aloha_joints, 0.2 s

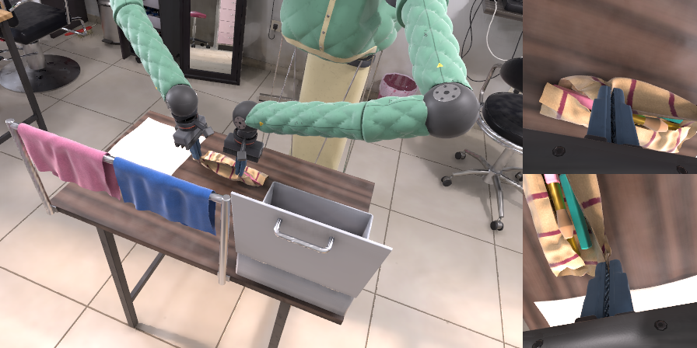R joints 80 34 -107 103 86 -67 -32, 680 -61 847, -15 10 -98, 97 21 -12, 2. L joints 80 36 -112 114 67 -66 104, 630 75 826, 5 -3 -100, 33 -94 5, 2. Torso joints 780. Camera 1330 587 1653, -62 -38 -69, -60 80 10
[1.397, 0.630, -1.956, 1.982, 1.170, -1.154, 1.811, 0.02, 1.390, 0.599, -1.863, 1.803, 1.497, -1.175, -0.567, 0.02, 0.780]

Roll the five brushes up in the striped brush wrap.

[1.405, 0.639, -1.956, 2.013, 1.142, -1.160, 1.817, 0.04, 1.395, 0.623, -1.867, 1.859, 1.422, -1.141, -0.536, 0.04, 0.780]
